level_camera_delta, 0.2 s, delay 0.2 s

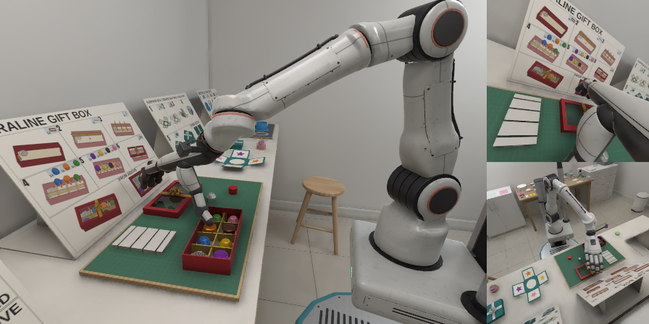R -166 322 538, -11 99 -3, -81 -7 58, 136, tips 21 -52 149, 30 184 147, 5 185 148, -18 186 143, -44 180 115. Base. Camera 358, 1 33 94, 100 -3 0

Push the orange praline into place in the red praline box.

R500479501500500500500t501500500i500500500m500500500r500500500l500500500 B500500500
